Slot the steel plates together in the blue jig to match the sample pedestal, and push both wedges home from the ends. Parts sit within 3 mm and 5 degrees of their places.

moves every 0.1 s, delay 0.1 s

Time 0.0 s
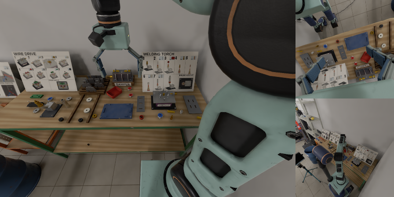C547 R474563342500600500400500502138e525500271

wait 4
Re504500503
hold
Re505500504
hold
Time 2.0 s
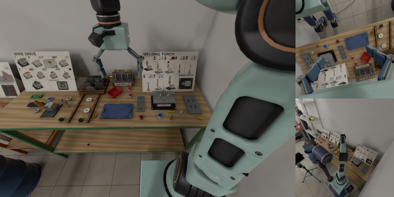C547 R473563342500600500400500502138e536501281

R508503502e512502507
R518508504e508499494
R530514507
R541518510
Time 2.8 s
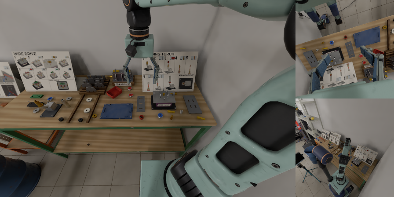C547 R499574349499600500400499502108e544500273

R551521513e521503500
R551521513500499500500e523504502
R550521512e523505503
R550520513e523507504
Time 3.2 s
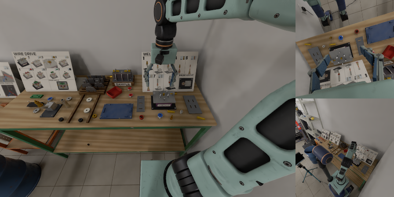C547 R522584354499600499400499500108e555502273

R549520513e524508506
R550521513e525509507
R551521513e525510507
R550521513e525512507
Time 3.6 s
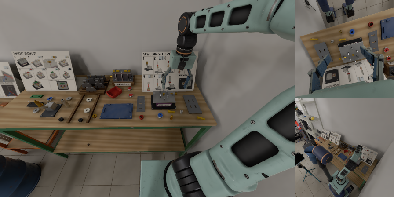C547 R544593359499600499400499500108e566507277

R550521513e526513508
R549521512e526514508
R548525512501499499500e526516509
R546530512e525518510
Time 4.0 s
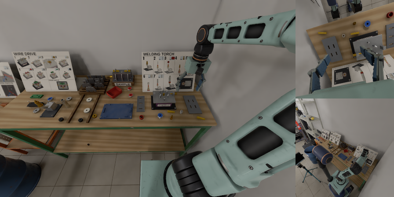C547 R565603364499600499400499500108e579514281

R538536510e523519511
R529541508e521519512
R518537505e515515510
R508530502e509510507
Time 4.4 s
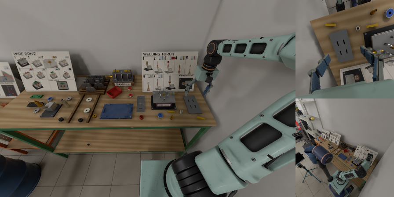C547 R579617368499600499400499499108e586520285

R502518500
hold
R500500500
hold
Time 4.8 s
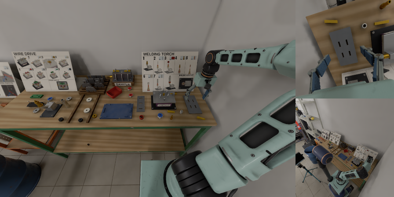C547 R582625368500600500400500499108e589523287

hold
R500507501
R500517502
R500524503500499500500
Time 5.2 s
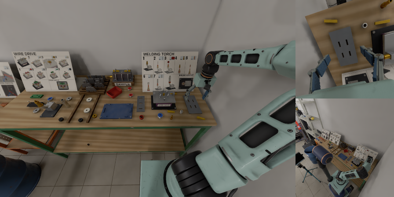C547 R582629369500600500400500500108e590525288

R501526503
R500524502
R501520500e506509506
R500512500e505506503
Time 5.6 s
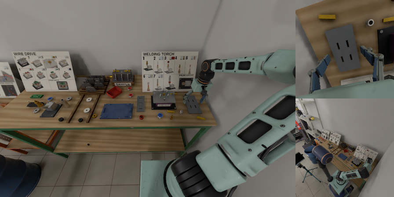C547 R582639369500600500400500499108e592529292

hold
hold
R500500500
R500500500500500500460
R500500500500500500460
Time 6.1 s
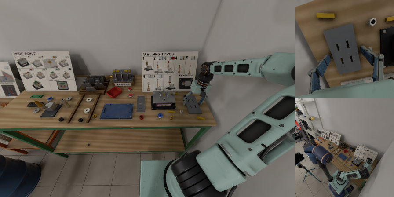C547 R582640369500600500400500499108e593529293

R500500500500500500460
R500500500500500500460
R500500500500500500490
R500500500500500500490
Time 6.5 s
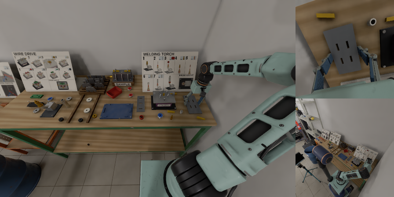C547 R582640369500600500400500499090e593529293

R500500500500500500490
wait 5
R500496500e500496500
R500489500e500489500
R500481500e500482500
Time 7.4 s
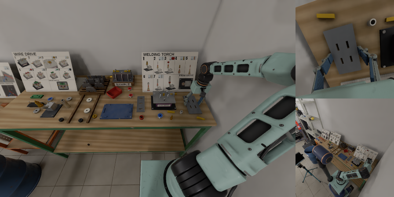C547 R582641369500600500400500499089e593530292

R500474500e499477499
R500467500e497473497
R500467500e497474497
R500472500e499477499
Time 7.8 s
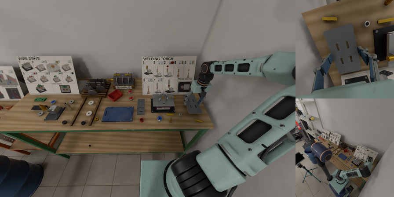C547 R582639369500600500400500499089e592529292

R500477500e500479500
R500478500e499479500
R500477500e499479500
R500477500e499478499
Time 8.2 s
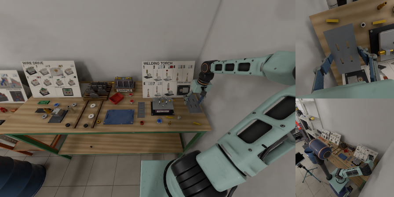C547 R582639369500600500400500499089e592529292

R500476500e499478499
R500477499e500479499
R500477499e500479499
R500477499e500479499
